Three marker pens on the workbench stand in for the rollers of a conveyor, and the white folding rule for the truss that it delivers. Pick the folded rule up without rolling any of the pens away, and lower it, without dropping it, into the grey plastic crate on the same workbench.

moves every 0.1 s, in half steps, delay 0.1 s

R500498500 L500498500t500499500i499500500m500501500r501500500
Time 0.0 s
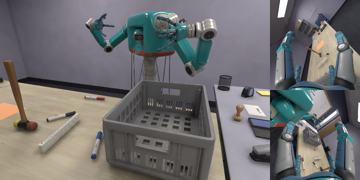C521 R444485565570507429429491430126t500427623i572500623m500572623r428500623e431532650 L529501447403508521522519596126t500573623i573500623m500427623r427500623e589549484

L489502496t500491500i491500500m500509500r509500500
L473512490501498497500t500488500i488500500m500512500r512500500
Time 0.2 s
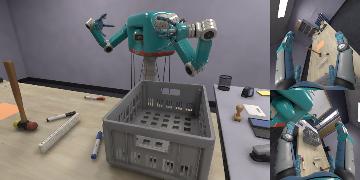C521 R444485565570507429429491430126t500427623i572500623m500572623r428500623e431532650 L528501447403508521522519596126t500570623i570500623m500430623r430500623e589549484

L450524482502496495500t500489500i489500500m500511500r511500500
L428532474504492489500t500492500i489500500m500511500r511500500
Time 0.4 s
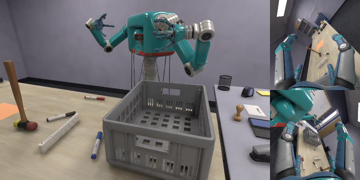C521 R444485565570507429429491430126t500427623i572500623m500572623r428500623e430532650 L523504445402509520521518596110t500561623i561500623m500439623r439500623e586550483

L414538467506488484500t500494500i489500500m500511500r511500500
L411542466506484480500t500495500i489500500m500511500r511500500
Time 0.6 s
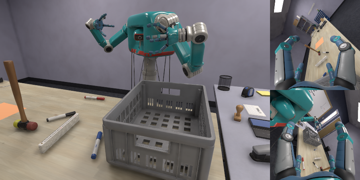C521 R444485565570507429429491430126t500427623i572500623m500572623r428500623e431532650 L513508441402515516518515597099t500557624i555500624m500445624r445500624e583551481

L411544466508480474500t500495500i489500500m500511500r511500500
L412542468509478472500t500494500i489500500m500511500r511500500
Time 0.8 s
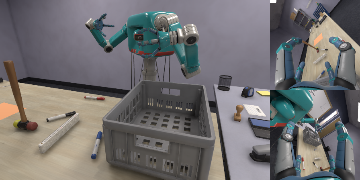C521 R444485565570507429429491430126t500427623i572500623m500572623r428500623e431532650 L504514437403523510513510599090t500554624i549500623m500451623r451500623e580550478

L412544468511476471500t500492500i490500500m500510500r510500500
L414544467511476471500t500491500i495500500m500505500r505500500e460492461
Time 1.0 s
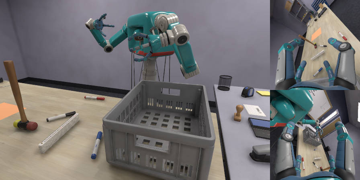C521 R444485565570507429429491430126t500427623i572500623m500572623r428500623e431532650 L494519433406533503505506600080t500550624i543500624m500457624r457500624e577549474

L414546467511476471500t500491500i496500500m500504500r504500500e449492457
L414546467509476472500t500492500e443488458
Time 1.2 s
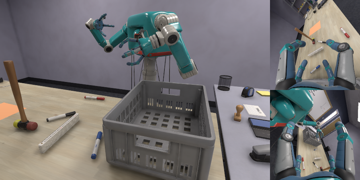C521 R444485565570507429429491430126t500427623i572500623m500572623r428500623e431532650 L484524430410543497497501600072t500544624i541500624m500459624r459500624e571548469

L414548467509476472500t500497499i490500498m500510498r510500498e436486457
L414548467511478471500t500488497i478500494m500522494r522500494e428484459
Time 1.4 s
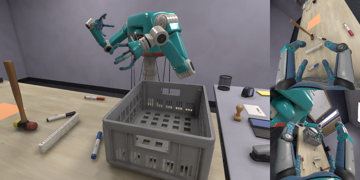C521 R444485565570507429429491430126t500427623i572500623m500572623r428500623e431532650 L475530426416553491489499599065t500540623i538500623m500462623r462500623e565547464

L416550466511478471500t500499500i501500500m500499500r499500500e421482464
L416552466511476471500e417480468
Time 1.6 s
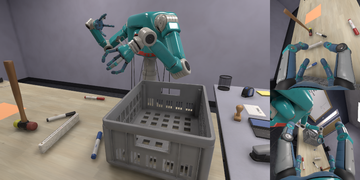C521 R444485565570507429429491430126t500427623i572500623m500572623r428500623e430531650 L466536422423562487480496598049t500535622i527500621m500473621r473500621e556545460

R503498501 L419554469509476472500t500504501e414480476
L419556469509478472500e407476481
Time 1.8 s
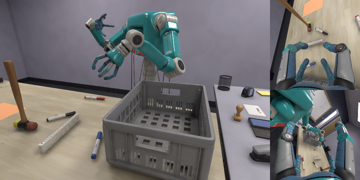C521 R444485565570507429429491430126t500427623i572500623m500572623r428500623e431532650 L457543418432571483471495596062t500539623i537500623m500463623r463500623e546543457

L420558471510478473500e406472487
L422562470510478473500e402470493
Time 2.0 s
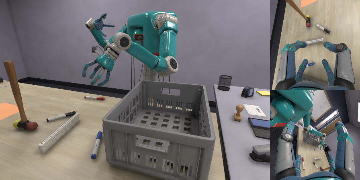C521 R444485565570507429429491430126t500427623i572500623m500572623r428500623e431532650 L448550415441578481463495593064t500539623i539500623m500461623r461500623e536540456

L425566471510480473500e410460491
L428572474507482477500e422446483
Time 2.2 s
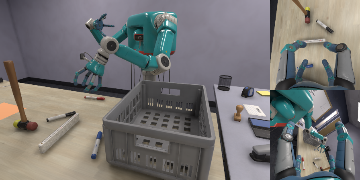C521 R444485565570507429429491430126t500427623i572500623m500572623r428500623e431532650 L440558412451585480456496590064t500539623i539500623m500461623r461500623e526535455

L442574474506486484500e432452492
L454574477504490489500e438460500
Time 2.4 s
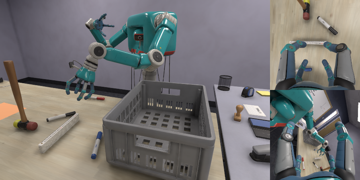C521 R444485565570507429429491430126t500427623i572500623m500572623r428500623e431532650 L433566409458588479451497587064t500539623i539500623m500461623r461500623e518529454

L467564487e452474505
L480550490500498500500
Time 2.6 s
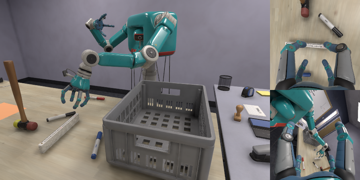C521 R444485565570507429429491430126t500427623i572500623m500572623r428500623e431532650 L429574407461590479449498586064t500539623i539500623m500461623r461500623e512526455

L492532497
L498510501500500500500
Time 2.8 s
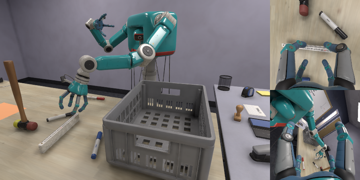C521 R444485565570507429429491430126t500427623i572500623m500572623r428500623e431532650 L428578407461590479449498586064t500539623i539500623m500461623r461500623e510526456

hold
hold
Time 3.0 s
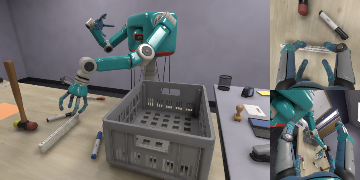C521 R444485565570507429429491430126t500427623i572500623m500572623r428500623e431532650 L427578407461590479449498586064t500539623i539500623m500461623r461500623e510525456

L503498501
hold
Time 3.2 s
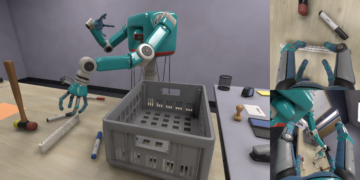C521 R444485565570507429429491430126t500427623i572500623m500572623r428500623e431532650 L428578407461590479449498586064t500539623i539500623m500461623r461500623e510525456

hold
L503494501
